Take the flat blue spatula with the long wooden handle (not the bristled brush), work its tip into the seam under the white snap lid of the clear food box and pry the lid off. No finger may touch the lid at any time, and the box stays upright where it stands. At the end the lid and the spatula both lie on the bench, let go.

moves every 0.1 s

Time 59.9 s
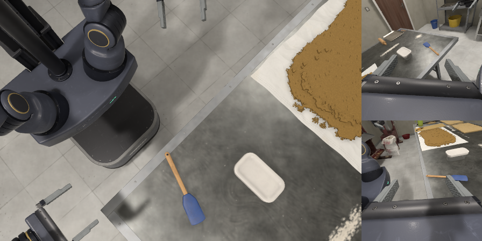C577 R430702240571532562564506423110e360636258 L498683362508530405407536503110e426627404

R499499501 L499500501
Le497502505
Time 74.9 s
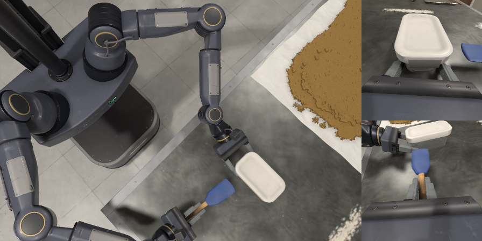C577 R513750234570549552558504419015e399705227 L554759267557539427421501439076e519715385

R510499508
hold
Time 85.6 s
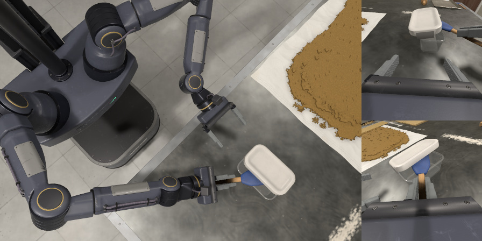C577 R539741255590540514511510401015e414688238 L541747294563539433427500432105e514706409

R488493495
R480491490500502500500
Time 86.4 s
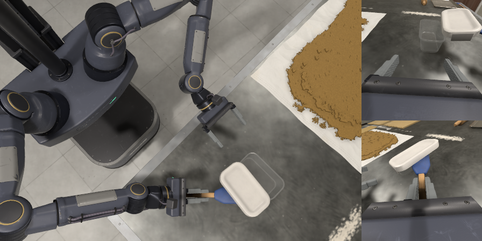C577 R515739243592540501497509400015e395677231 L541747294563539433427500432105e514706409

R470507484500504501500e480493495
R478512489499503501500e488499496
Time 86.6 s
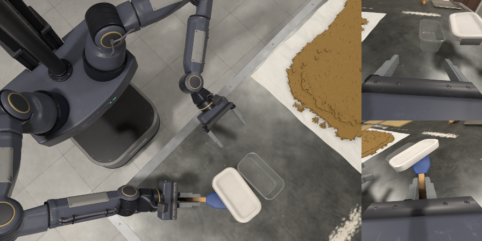C577 R509741239591541499495509401015e391675230 L541747294563539433427500432105e514706409

R485518492498502503500e497502498
R491521496496501505500e505499502
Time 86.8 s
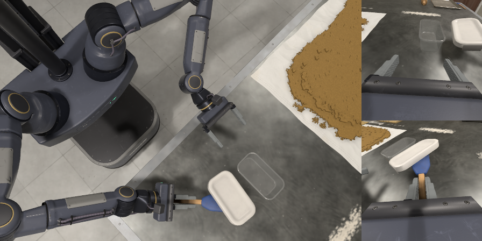C577 R506745238590543497493507400015e390675230 L541747293563539433427500432105e514706409

R495518498495500506500e513493508
R498515500495500508500e519485515
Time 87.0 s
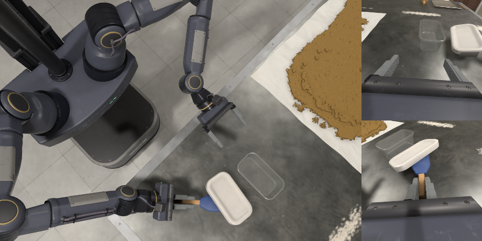C577 R505750238588548495493503400015e392674231 L541747293563539433427500432105e514706409

R500511501494500510500e524478522
R500505501493500511500
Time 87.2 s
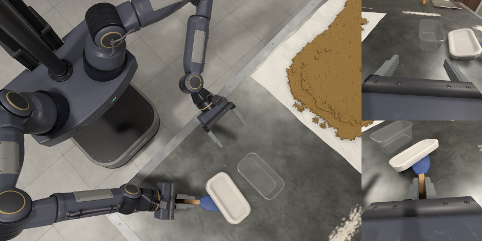C577 R506752238583555493493498400015e397669236 L541747293563539433427500432105e514706409

R500499501491500512500
R500493501491500513500
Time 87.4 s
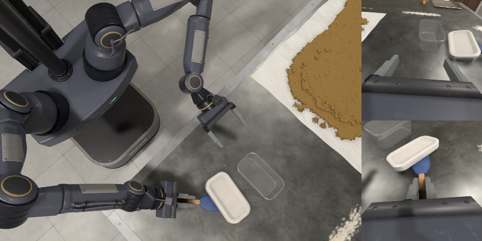C577 R506752238578562489494491401015e403662243 L541747293563539433427500432105e514706409

R500488501490500514500
R498486500490500514500
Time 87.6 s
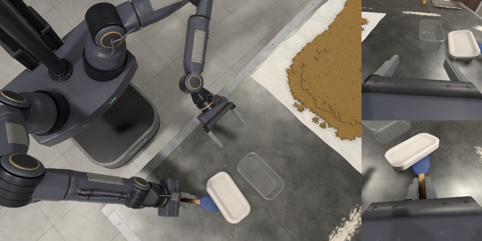C577 R506749238571569485496483402015e409655254 L541747294563539433427500432105e514706409

R495485497491500513500
R488488492493501511500
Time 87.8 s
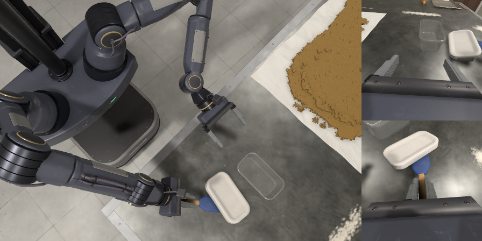C577 R505746237564574481497477403015e413649265 L541747294563539433427500432105e514706409

R482491488495501508500
R476495485497500504500
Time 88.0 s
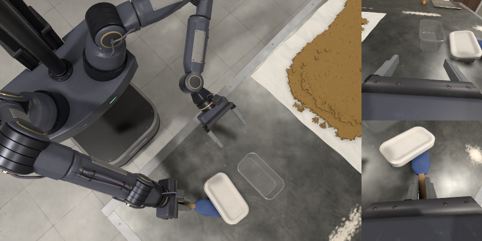C577 R501745235560577478498474403015e413646270 L541747294563539433427500432105e514706409

R473499483
R476500485
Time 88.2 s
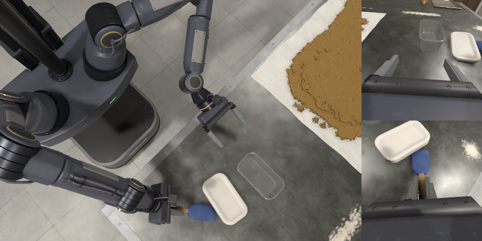C577 R495745231560577478498473404015e409645267 L541747293563539433427500432105e514706409

R482499489
R490499495
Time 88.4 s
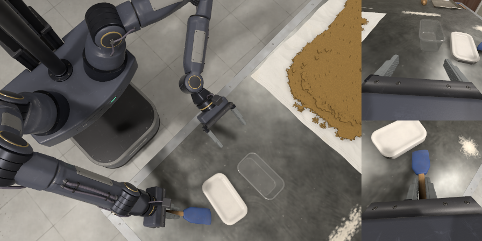C577 R492745229560577478498473404015e406644264 L541747294563539433427500432105e514706409

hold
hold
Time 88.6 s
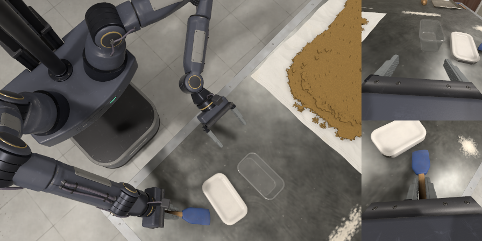C577 R492745229560577478499473404015e405644264 L541747294563539433427500432105e514706409

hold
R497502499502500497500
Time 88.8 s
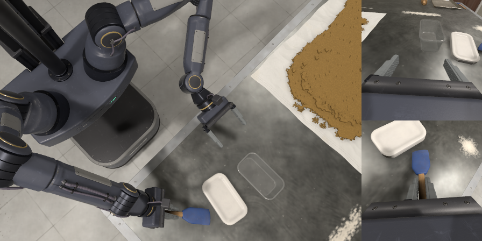C577 R492745229560577478498474404015e405644264 L541747294563539433427500432105e514706409

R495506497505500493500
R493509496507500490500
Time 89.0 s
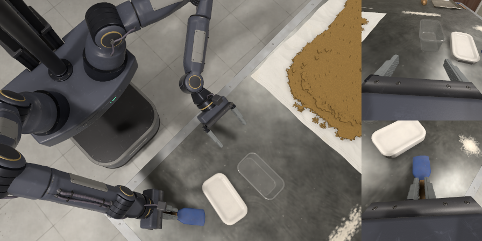C577 R491747228565574481497478403000e402646258 L541747294563539433427500432105e514706409

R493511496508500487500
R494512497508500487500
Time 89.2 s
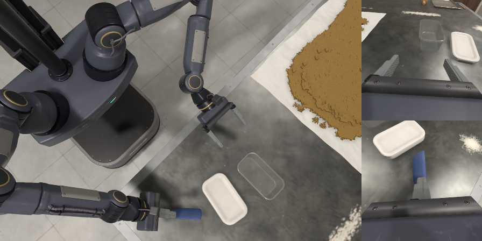C577 R489750227572568485495484401000e395652247 L541747294563539433427500432105e514706409

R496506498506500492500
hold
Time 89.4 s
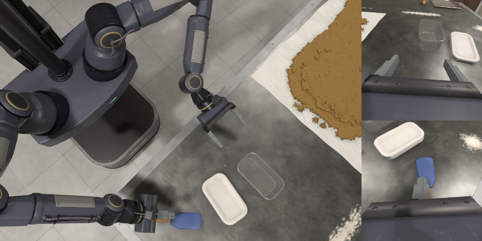C577 R489750227575565487494488401000e389657240 L541747293563539433427500432105e514706409

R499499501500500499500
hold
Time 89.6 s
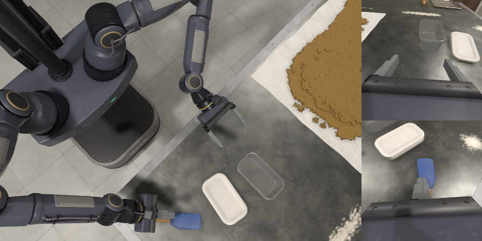C577 R489751227575565487494488401000e389658240 L541747294563539433427500432105e514706409

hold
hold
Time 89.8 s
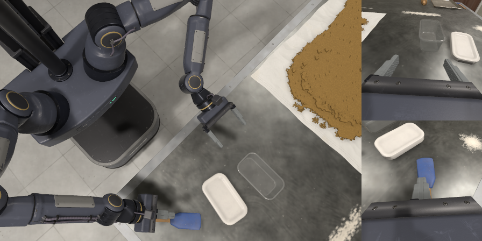C577 R489751227575565487494488401000e389658239 L541747293563539433427500432105e514706409

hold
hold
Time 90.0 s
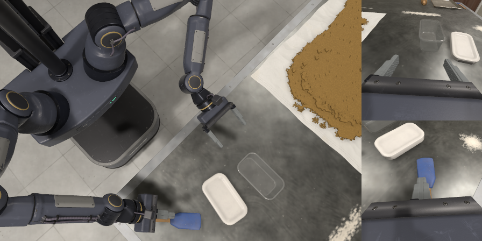C577 R489751227575565487494488401000e389658239 L541747293563539433427500432105e514706409

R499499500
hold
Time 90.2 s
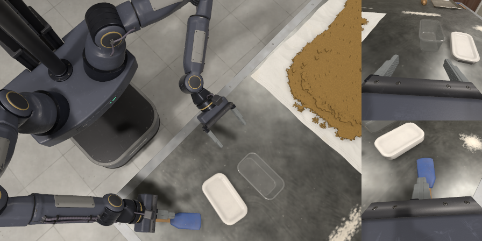C577 R489751227575565487494488401000e389658239 L541747294563539433427500432105e514706409

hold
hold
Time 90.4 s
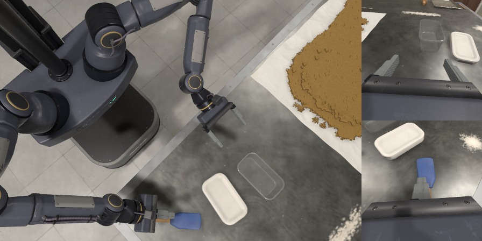C577 R489751227575565487494488401000e389658239 L541747294563539433427500432105e514706409

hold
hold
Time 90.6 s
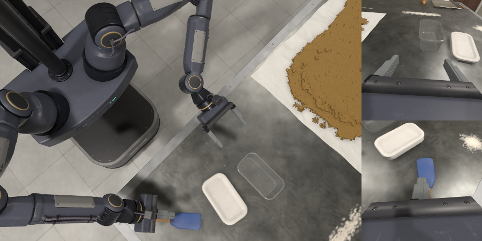C577 R489751227575565487494488401000e389658239 L541747294563539433427500432105e514706409

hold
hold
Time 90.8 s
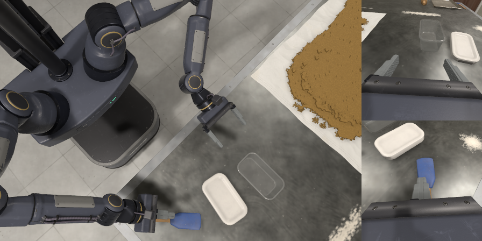C577 R489751227575565487494488401000e389658239 L541747294563539433427500432105e514706409

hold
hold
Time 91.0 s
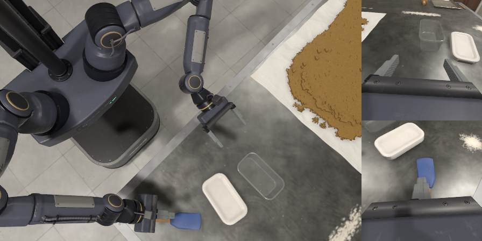C577 R489751227575565487494488401000e389658239 L541747294563539433427500432105e514706409

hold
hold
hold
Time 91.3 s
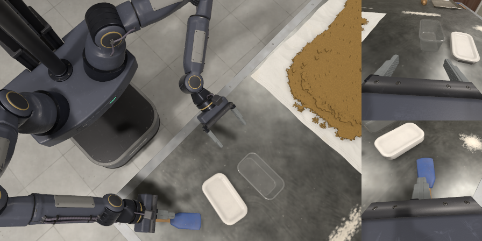C577 R489751227575565487494488401000e389658239 L541747294563539433427500432105e514706409

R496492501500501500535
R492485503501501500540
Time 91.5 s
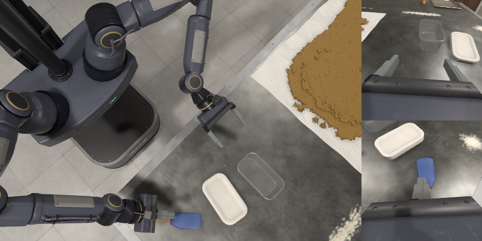C577 R488750227575565487493488401000e388657240 L541747293563539433427500432105e514706409

R485479506503503500540
R479476508504506501540
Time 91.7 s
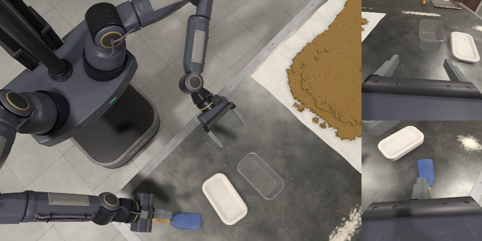C577 R485745228575565487491490401006e385653242 L541747293563539433427500432105e514706409

R473474512506508502540
R471476513507508502539
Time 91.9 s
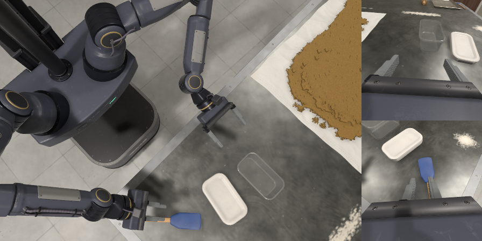C577 R480740231573567485486493401035e382646248 L541747294563539433427500432105e514706409

R473480511506508502500
R480485509505506501500
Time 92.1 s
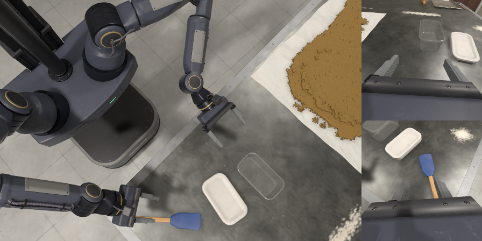C577 R474735233571569484480498402059e378640253 L541747294563539433427500432105e514706409

R489492505503503501500
R496497501
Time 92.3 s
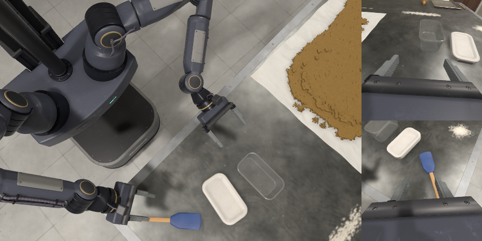C577 R472733235570569484477500403059e376638256 L541747294563539433427500432105e514706409

hold
hold
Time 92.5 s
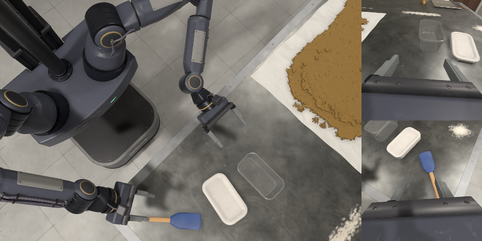C577 R472733235570570484477500403059e376638256 L541747293563539433427500432105e514706409

hold
hold
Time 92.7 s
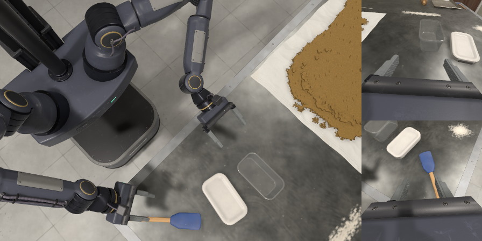C577 R472733235570570484477500403059e376638256 L541747293563539433427500432105e514706409

hold
hold
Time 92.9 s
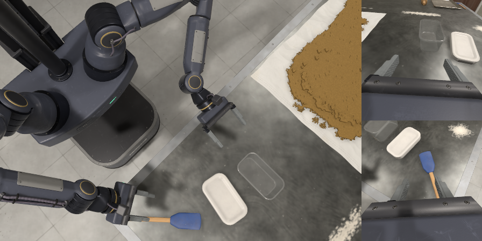C577 R472733235570570484477500403059e376638256 L541747293563539433427500432105e514706409

hold
hold
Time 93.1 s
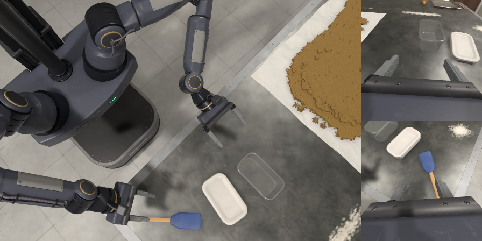C577 R472733235570570484477500403059e376638256 L541747294563539433427500432105e514706409

done
